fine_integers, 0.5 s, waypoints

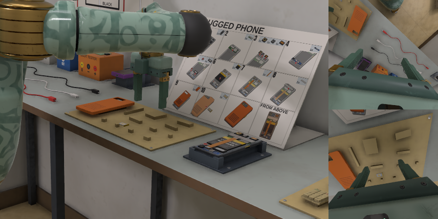R 528 -120 64, 0 0 -100, 2 -100 0, 82. L 486 241 307, 0 0 -100, -40 92 0, 110. Camera -375 -1072 429, 68 68 -29, 71 -70 4
52811,-11987,6366,31410,245,-8,8209,48583,24140,30692,-6421,30737,-75,11000

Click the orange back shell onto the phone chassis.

51398,1657,5621,31462,472,1,8209,48563,24161,30692,-6420,30739,-92,11000
